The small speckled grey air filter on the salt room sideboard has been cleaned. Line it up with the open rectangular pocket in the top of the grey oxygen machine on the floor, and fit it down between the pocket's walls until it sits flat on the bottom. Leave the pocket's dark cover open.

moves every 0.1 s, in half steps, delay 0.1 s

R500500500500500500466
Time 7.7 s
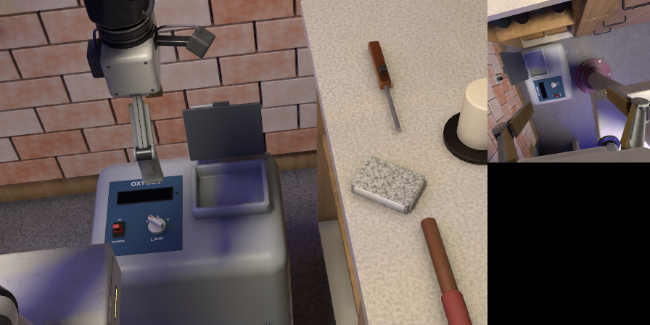C549 R455679416500600500508500400144

R510502501
R527504503500498500500
R556506505502490499500
R584510505502480499500
R605514506501468497500
R618516508501460497500
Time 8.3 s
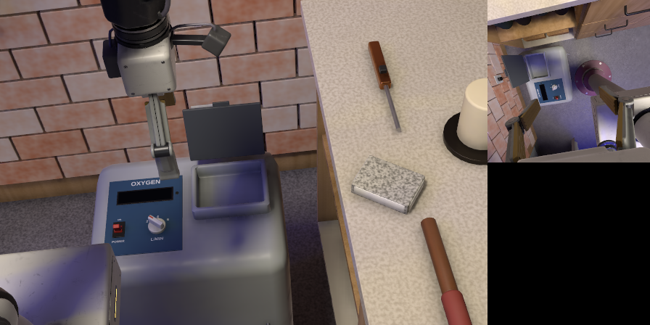C549 R463680416500600501513501401110

R622518508501454497500
R622520508502450496500
R622522508501450495500
R622524508501448495500
R624526507500448493500
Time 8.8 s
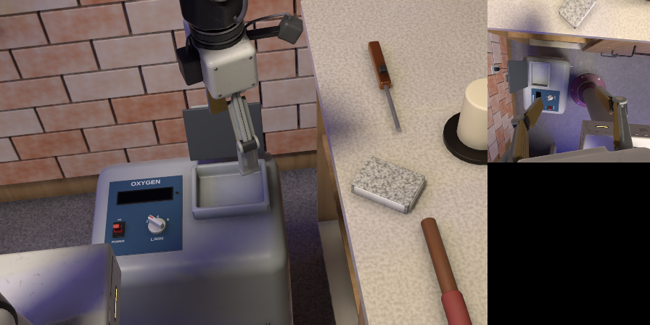C549 R486684418501600502542501409110

R624528507501448495500
R622530508500450493500
R621534509500450496500
R621538509499450494500
R621542509499450494500
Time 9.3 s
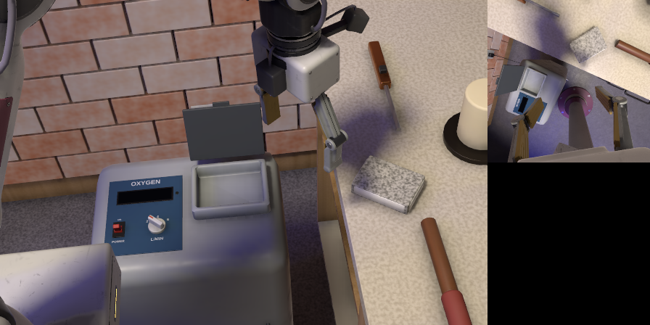C549 R509689420503600503570500428110

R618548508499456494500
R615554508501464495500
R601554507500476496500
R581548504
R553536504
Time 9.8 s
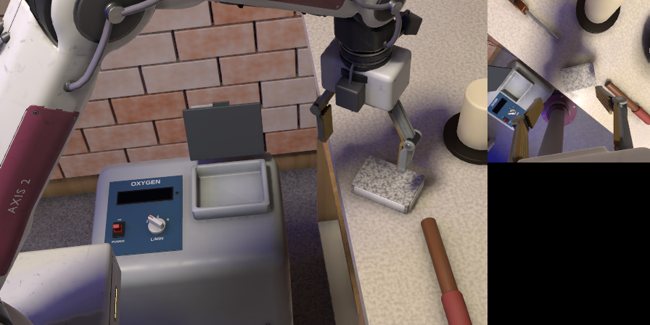C549 R528697421504600503585498447110

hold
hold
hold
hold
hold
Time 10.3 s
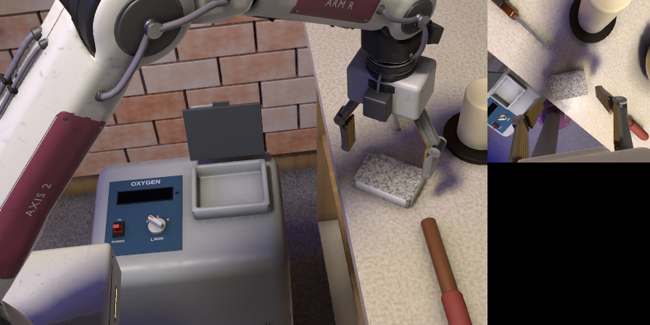C549 R535702421505600503586497449110

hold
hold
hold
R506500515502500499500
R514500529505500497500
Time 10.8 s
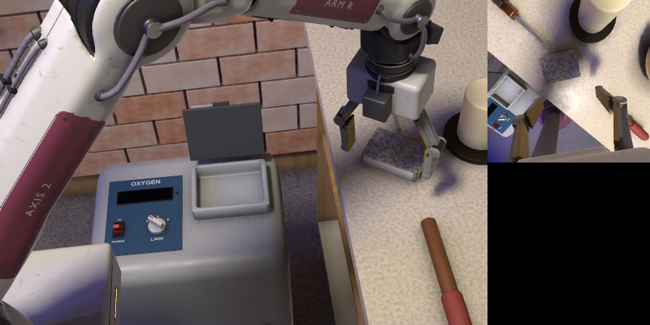C549 R535702421505600503586497449110

R523502549507500496500
R529504562508500493500
R531516565509500495500
R528532560
R519550542503500501500
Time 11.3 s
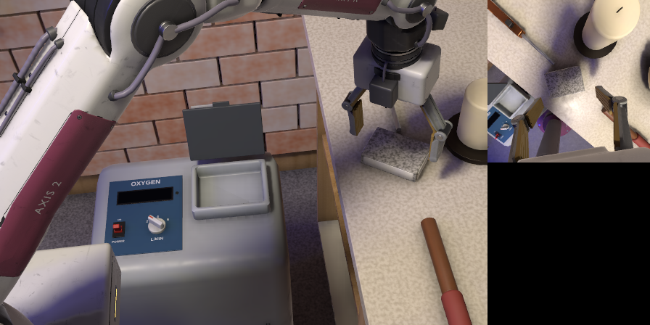C549 R539703431508599507586497449110

R509560525500500504500
R503558510499500505500
R502548503
R500532500499500503500
hold
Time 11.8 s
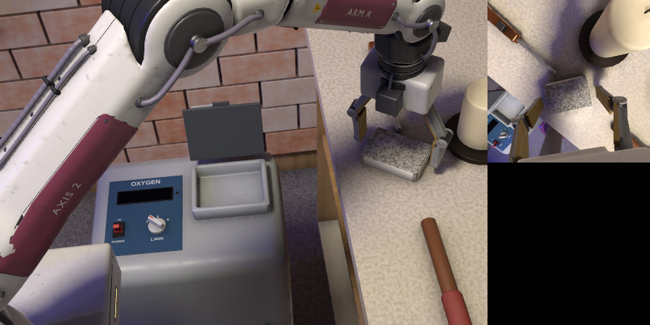C549 R541713435505600507586499449110

hold
hold
hold
R500500500500500500476
hold
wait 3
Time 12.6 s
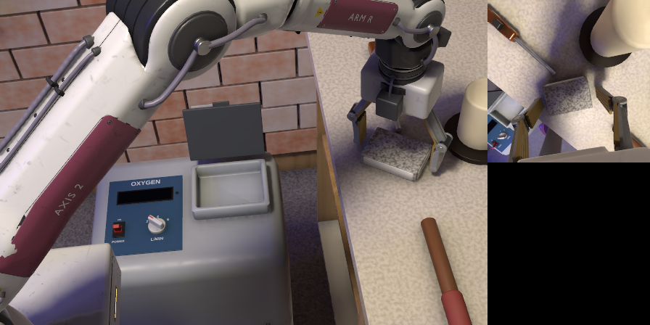C549 R541714435505600507586499449109

hold
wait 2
R500494500
R500482500
R499462498501500497500
R495442496503500494500
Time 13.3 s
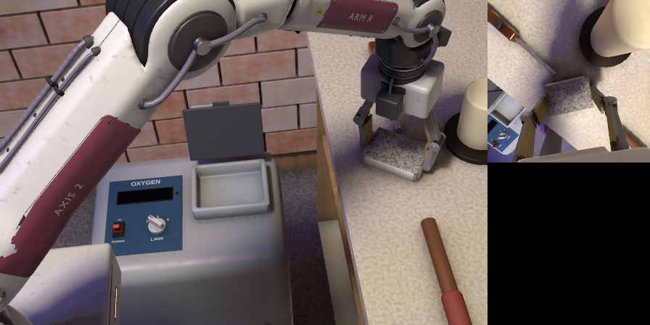C549 R541713435505600507586499449089

R488428491
R479422487503500494500
R474430483
R473444481
R478462485
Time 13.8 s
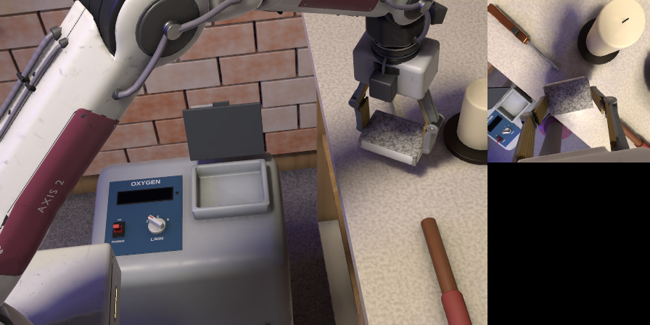C549 R538700433509599509586497449089

hold
hold
hold
hold
hold
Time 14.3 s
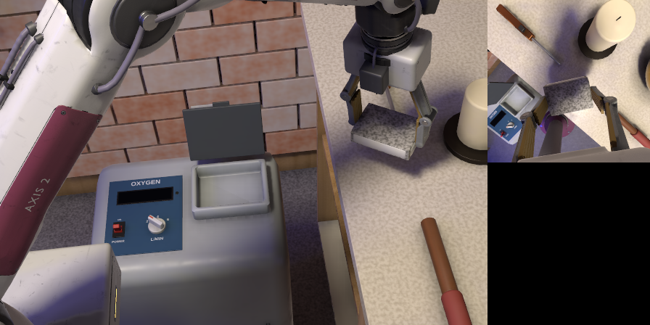C549 R536696431509599509586497449089

R487498501
R469494502500498500500
R439490503501494502500
R414488503499488503500
R387490507499480503500
R368492511498472501500
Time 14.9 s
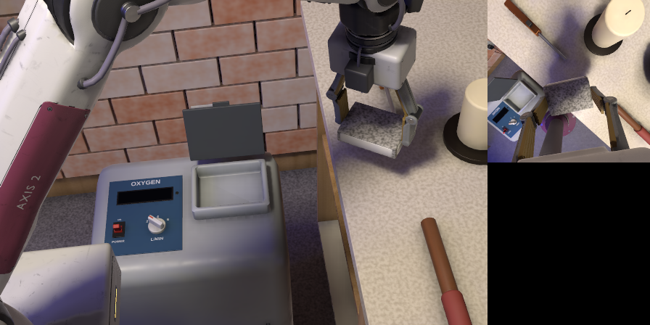C549 R527695432508599509587497452089

R357498515498466501500
R353506522498464504500
R356520530498464504500
R360536537498464504500
R370554547498464504500
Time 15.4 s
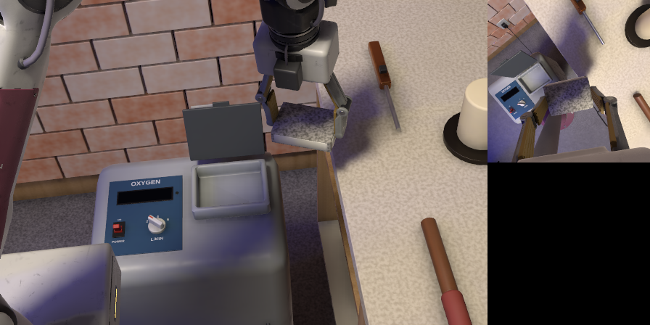C549 R501696436506599509596497471089

R384572555499464503500
R400588562499464503500
R416602567499464503500
R429614566499466503500
R441624562499472503500
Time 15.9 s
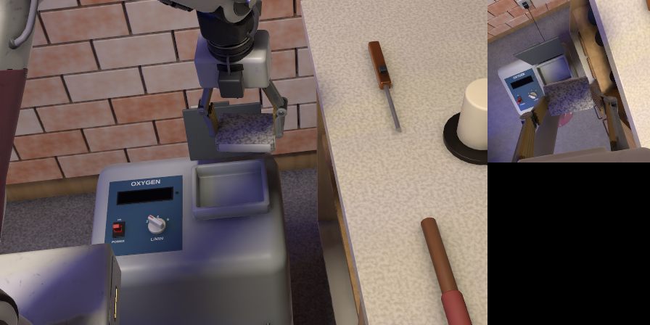C549 R481711446502600508600498494089

R450630554499480503500
R457634545
R469628534
R478618522
R486594512
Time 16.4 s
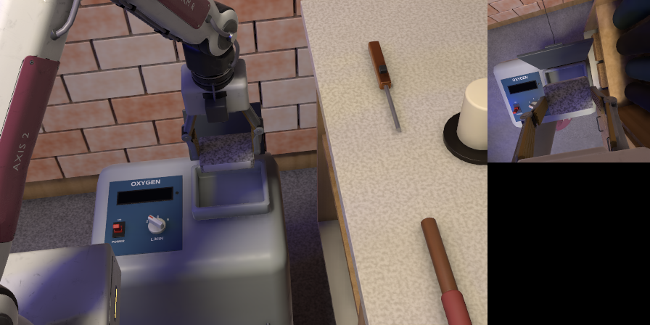C549 R472735456500600508600500505089

R492570507
R498542504
hold
hold
hold
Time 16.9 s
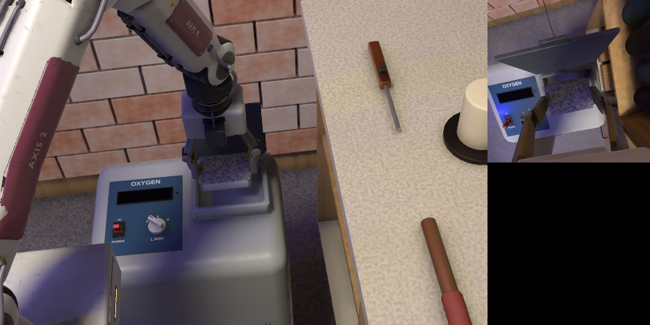C549 R471746457500600508600499505089

hold
R504512500
R506524499
R509536499
R508540498
R506538499
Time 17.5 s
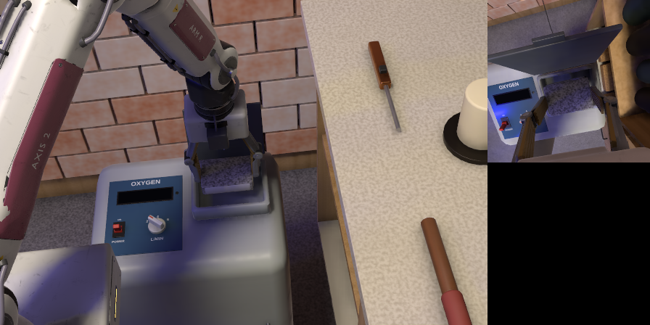C549 R472749457500600508600500505089

R503534501
R500530500
R500528500
R500526500
R500526500
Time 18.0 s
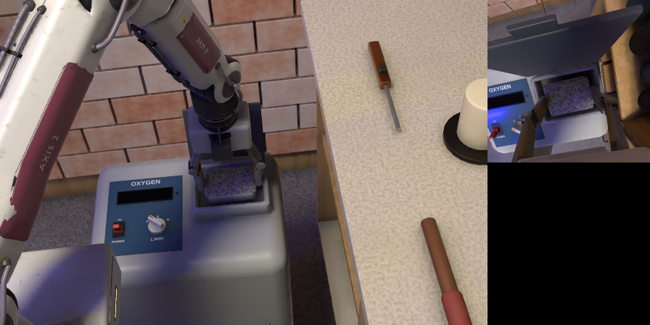C549 R472756457500600508600500505089

hold
R500510500
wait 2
R500504500500500500510
R500504500500500500504
hold
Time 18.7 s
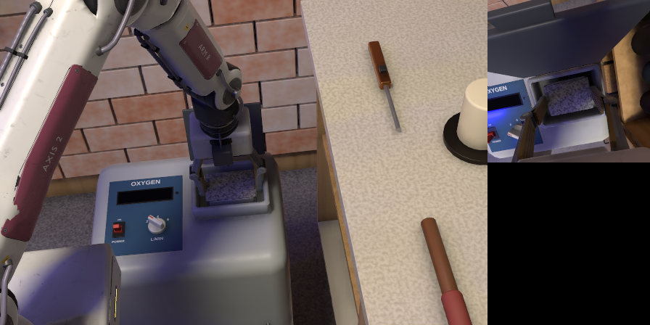C549 R472758457500600508600499505089

hold
hold
hold
R500492500
R500482500
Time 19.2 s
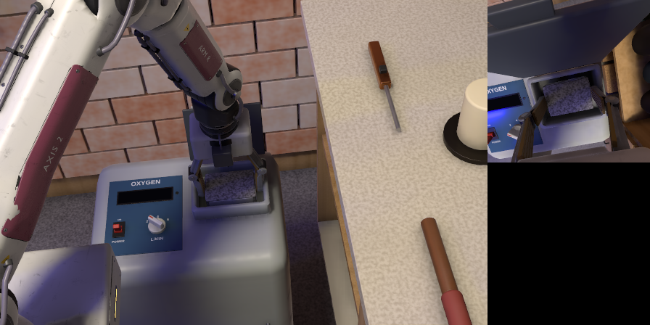C549 R472758457500600508600500505093

R502464499
R502448499
R502426499
R500402500
R500382500
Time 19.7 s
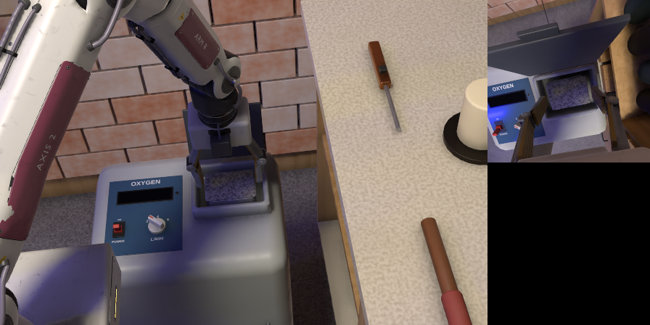C549 R472748457500600508600499505093

R500372500
R500382500
R500406500
R500436500
R500464500
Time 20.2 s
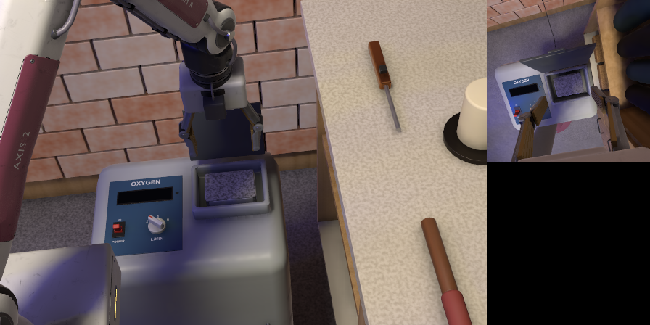C549 R472728457500600508600499505093

hold
hold
hold
hold
hold
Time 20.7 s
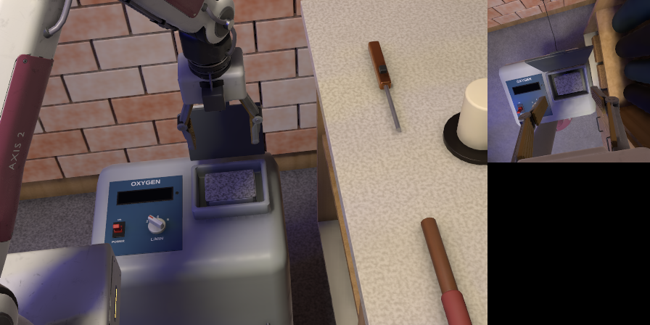C549 R472726457500600508600499505093

hold
hold
hold
hold
hold
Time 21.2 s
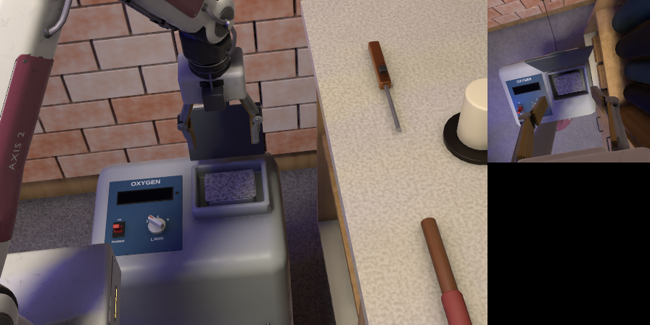C549 R472726457500600508600499505093

done
